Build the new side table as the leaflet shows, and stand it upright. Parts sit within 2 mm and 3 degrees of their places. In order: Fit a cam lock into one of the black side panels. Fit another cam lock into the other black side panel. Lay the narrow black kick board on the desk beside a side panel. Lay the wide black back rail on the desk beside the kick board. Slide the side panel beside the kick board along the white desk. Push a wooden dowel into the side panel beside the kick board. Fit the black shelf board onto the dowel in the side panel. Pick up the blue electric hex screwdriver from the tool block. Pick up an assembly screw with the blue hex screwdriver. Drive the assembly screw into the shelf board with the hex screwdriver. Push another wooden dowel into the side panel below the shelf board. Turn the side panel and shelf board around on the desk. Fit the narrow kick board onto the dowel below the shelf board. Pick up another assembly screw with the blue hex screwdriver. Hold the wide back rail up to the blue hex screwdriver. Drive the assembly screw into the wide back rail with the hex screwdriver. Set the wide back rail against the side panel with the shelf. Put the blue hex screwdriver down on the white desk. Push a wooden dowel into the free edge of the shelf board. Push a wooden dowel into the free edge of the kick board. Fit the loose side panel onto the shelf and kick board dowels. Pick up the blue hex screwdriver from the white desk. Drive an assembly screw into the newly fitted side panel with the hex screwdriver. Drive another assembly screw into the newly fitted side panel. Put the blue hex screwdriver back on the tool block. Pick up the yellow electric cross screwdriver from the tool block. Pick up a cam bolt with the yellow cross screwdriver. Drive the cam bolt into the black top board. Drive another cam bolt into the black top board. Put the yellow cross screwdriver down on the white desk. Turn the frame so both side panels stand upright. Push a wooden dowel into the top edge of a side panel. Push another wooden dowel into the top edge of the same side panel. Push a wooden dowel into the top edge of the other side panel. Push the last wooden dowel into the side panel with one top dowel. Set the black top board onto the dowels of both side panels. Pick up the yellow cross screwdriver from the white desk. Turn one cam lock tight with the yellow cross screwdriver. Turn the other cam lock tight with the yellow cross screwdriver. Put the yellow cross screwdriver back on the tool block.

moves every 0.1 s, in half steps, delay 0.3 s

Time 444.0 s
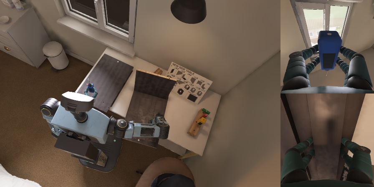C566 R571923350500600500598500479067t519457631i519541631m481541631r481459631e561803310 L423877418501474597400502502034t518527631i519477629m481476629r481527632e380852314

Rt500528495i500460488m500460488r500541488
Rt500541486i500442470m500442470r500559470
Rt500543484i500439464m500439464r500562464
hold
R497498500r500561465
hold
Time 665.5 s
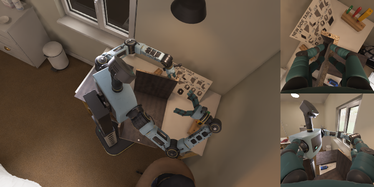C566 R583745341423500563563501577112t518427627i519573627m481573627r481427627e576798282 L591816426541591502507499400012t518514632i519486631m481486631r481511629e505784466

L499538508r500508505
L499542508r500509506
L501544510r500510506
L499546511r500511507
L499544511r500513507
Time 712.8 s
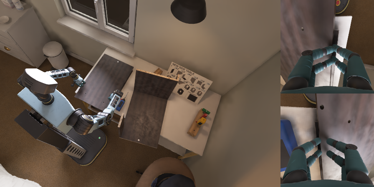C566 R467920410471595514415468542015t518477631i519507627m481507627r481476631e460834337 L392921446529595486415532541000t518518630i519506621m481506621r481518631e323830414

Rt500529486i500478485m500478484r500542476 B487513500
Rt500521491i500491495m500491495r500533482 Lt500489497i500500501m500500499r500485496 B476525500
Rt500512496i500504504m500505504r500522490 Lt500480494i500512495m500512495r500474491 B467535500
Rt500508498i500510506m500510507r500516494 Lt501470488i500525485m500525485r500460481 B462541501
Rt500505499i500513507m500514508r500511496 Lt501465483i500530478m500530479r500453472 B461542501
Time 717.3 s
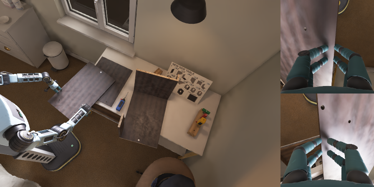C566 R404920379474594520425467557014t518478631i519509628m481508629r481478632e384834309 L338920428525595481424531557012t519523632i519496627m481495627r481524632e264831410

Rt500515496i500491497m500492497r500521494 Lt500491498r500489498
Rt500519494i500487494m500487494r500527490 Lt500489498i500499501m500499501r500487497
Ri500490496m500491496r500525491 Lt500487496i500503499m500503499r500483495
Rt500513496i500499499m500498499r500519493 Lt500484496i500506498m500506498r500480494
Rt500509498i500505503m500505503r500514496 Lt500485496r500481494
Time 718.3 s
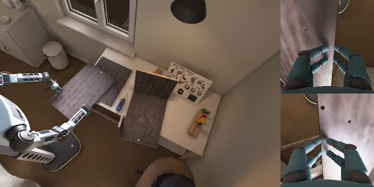C566 R404920378474595519424468557013t518478632i519507628m481506628r481478632e384834308 L338920428525595481424532557011t519523632i519495627m481495627r481523632e264830410

R509494492t500499499i500500498m500500498r500499499 L491496505t500503500i500496500m500496500r500503500
R515486487t500493499i500515502m500516502r500493499 L485486510t500508499i500483502m500483501r500508499
R518470485t500489499i500521503m500521503r500491499 L480470514t500508499i500480503m500480503r500508499
R517454483t500495499i500519503m500520503r500495499 L481454511t500502499i500482502m500483502r500503499
R513442484i500513502m500513502 L484442508i500489501m500489501
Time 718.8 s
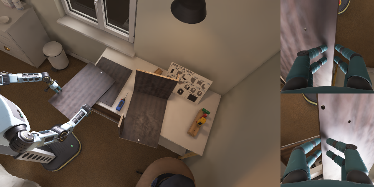C566 R405920378473594520425466556015t518475631i519507627m481506627r481475632e384834308 L338920428527594480425533557019t519527632i519492628m481491628r481527632e263830410

R508448488t500502500r500501500 L488448505i500494501m500494501r500498500
R505466493i500504501m500504501 L494464502
R502484496
Li500499500m500499500
Ri500501500m500501500 Li500499500
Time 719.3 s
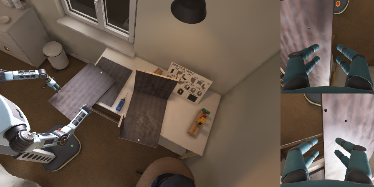C566 R408911376473594521425466556043t518469631i519528631m481528631r481469631e386835302 L335911430527594480425534557044t519531631i519471631m481471631r481531631e257826412

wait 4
L500500497
hold
hold
R516500482 L498478501496500493500
R535498460 L497456505490498485500
R560498434 L496430511484498474500
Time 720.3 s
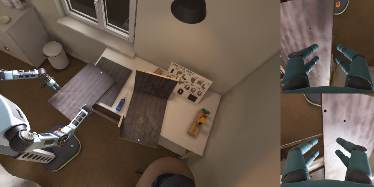C566 R408910376473594520425466556045t518469631i519530631m481530631r481469631e386835301 L335910430527594480425534557045t519531631i519470631m481470631r481531631e256826413

R574498417 L496412514479496468500
R582498408500502500500 L493398516476496462500
R582498408e528490461 L493390519474496459500
R571498420 L493386519472496458500
R557498437 L494386521472496458500
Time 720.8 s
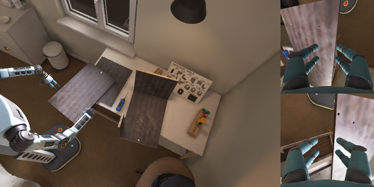C566 R418910366473594521425466556045t518469631i519530631m481530631r481469631e389835296 L335899432540588473429548552045t519531631i519470631m481470631r481531631e251822414

R535498460 L493386519472496458500
L494386518471496456500
L494386518471496456500
L494386518471496456500
L494386518471496456500
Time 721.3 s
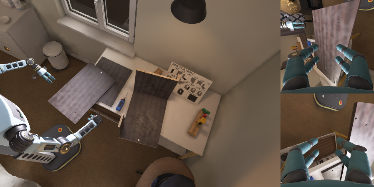C566 R430909352472594521425465557045t518469631i519530631m481530631r481469631e394833289 L334876436563567460446575538045t519531631i519470631m481470631r481531631e242815414

L494386518471496456500
L494386518471496456500
L494386518472496458500
L494390515474496459500e508516491
L496398514475496461500e509514492
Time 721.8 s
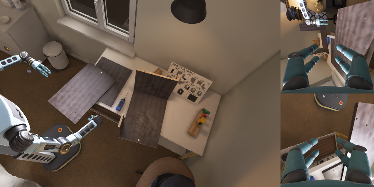C566 R430909352473594521425466557045t518469631i519530631m481530631r481469631e394833289 L333852440580537452470593521045t519531631i519470631m481470631r481531631e239816411

L496414511479496465500
L496432508483498473500
L498458504
L498478501494500490500
hold
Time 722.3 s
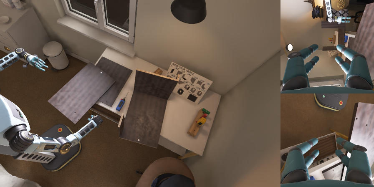C566 R430909352473594521425466557045t518469631i519530631m481530631r481469631e394833289 L333831443587507451494600504045t519531631i519470631m481470631r481531631e239818409

hold
L497498497500500500500
hold
hold
B504498500
B514493500
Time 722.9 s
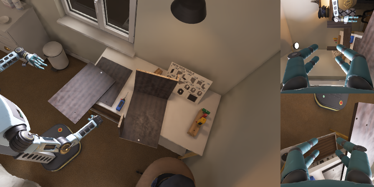C566 R430909352473594521425466557045t518469631i519530631m481530631r481469631e394833289 L332827444587500451500600500045t519531631i519470631m481470631r481531631e241820408

B528486500
B538481500
B540480500
B534483499
B521489499
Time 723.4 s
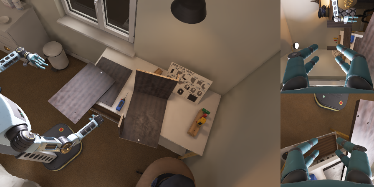C566 R434908353473594521425466557045t518469631i519530631m481530631r481469631e400832291 L336827445587499451501600500045t519531631i519470631m481470631r481531631e246819410

hold
hold
hold
hold
hold
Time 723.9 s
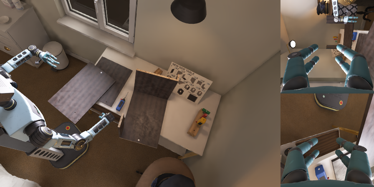C566 R453910358472594521426465557045t518469631i519530631m481530631r481469631e415833294 L355828450587501451499600500045t519531631i519470631m481470631r481531631e261819414

hold
hold
hold
hold
hold
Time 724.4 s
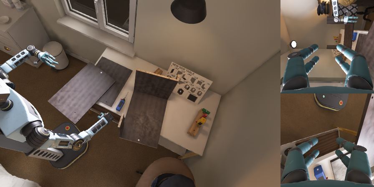C566 R451910358472594520426466557045t518469631i519530631m481530631r481469631e415832295 L353828450587500451500600500045t519531631i519470631m481470631r481531631e261819414

hold
hold
hold
R497500497 L499500496
R497508497e501508502 L497506497e501510502
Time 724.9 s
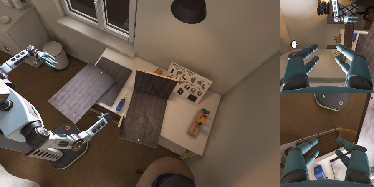C566 R451909358473594521425466557045t518469631i519530631m481530631r481469631e415832295 L353827450587500451500600500045t519531631i519470631m481470631r481531631e261819414

R499518498e501520502 L497518497e501520502
R502532499e501534502 L499532498e501534502
R502544499e501546502 L500544497e501546502
R500554497e500552503 L500554497e503554500
R499564498e501554507 L500564497e504558499
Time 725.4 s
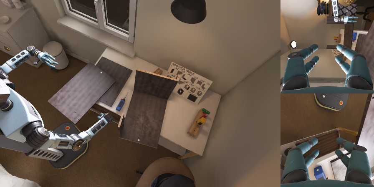C566 R451911357473594521425466557045t518469631i519530631m481530631r481469631e415834295 L353828450587500451500600500045t519531631i519470631m481470631r481531631e261821414

R499564498e501554507 L500564497e504558499
R499562498e502554506 L500560497e503558500
R500556497e501554502 L499554498e501556502
R500554497e501554502 L499554498e501556502
R500554497e500554503 L497554497e501556502
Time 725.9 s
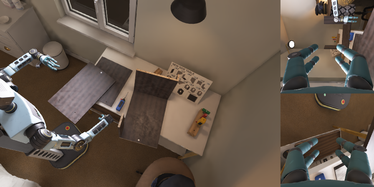C566 R451922358473594521425466557045t518469631i519530631m481530631r481469631e415844295 L353840450587500451500600500045t519531631i519470631m481470631r481531631e261831414

R499554498e500554503 L499552496e501554502
R499552498e501554502 L500550497e501554502
R499552498e501554502 L500552497e501554502
R499552498e500554500 L500552497e501554502
R499554498e500554503 L499554498e501554502
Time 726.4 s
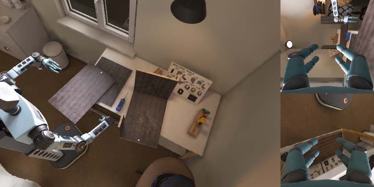C566 R451934357473594521425466557045t518469631i519530631m481530631r481469631e415855296 L353852450587500451500600500045t519531631i519470631m481470631r481531631e262842414

R499552498e501554502 L499552498e501554502
R500552497e501554502 L499552498e501554502
R500552497e501554502 L500552497e501554502
R500554497e501554502 L500552497e501554502
R499552498e501554502 L500552497e500554500
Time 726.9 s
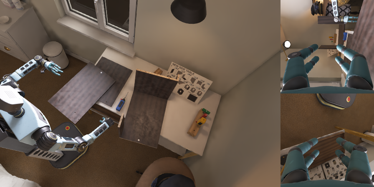C566 R451945358473594521425466557045t518469631i519530631m481530631r481469631e415866296 L353863450587500451500600500045t519531631i519470631m481470631r481531631e262853414

R500552500e501554502 L499552498e500554500
R500554500e501554502 L497554497e500556500
R499554498e501556502 L497554497e500556500
R499554498e501556502 L500554497e501556502
R499550498e500556500 L500550497e501554502
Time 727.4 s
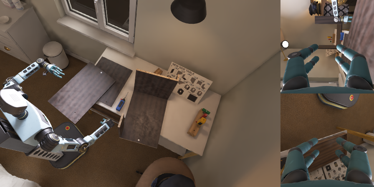C566 R451955357473594521425466557045t518469631i519530631m481530631r481469631e415877296 L353874450587500451500600500045t519531631i519470631m481470631r481531631e262865414

R500544497e500554497 L500542497e498552501
R500532497e499544496 L499530498e498540501
R500518497e500528497 Le498526501
hold
hold
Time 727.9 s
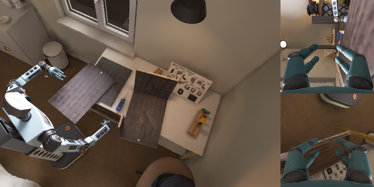C566 R451966358473594521425466557045t518469631i519530631m481530631r481469631e415888295 L353884450587500451500600500045t519531631i519470631m481470631r481531631e261876414

L500502497
hold
hold
hold
L491514511503498500500
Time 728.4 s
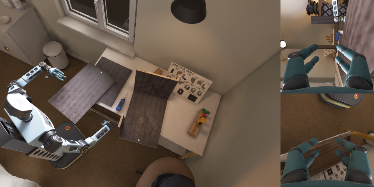C566 R451969357473594521425466557045t518469631i519530631m481530631r481469631e415892295 L353887450587500451500600500045t519531631i519470631m481470631r481531631e261879414

L482530525508494501500
L472552542511492501500
L466568550513490503500
L460588549511492504500
L461602541508494504500e531510516
L465614521503498503500e540514516
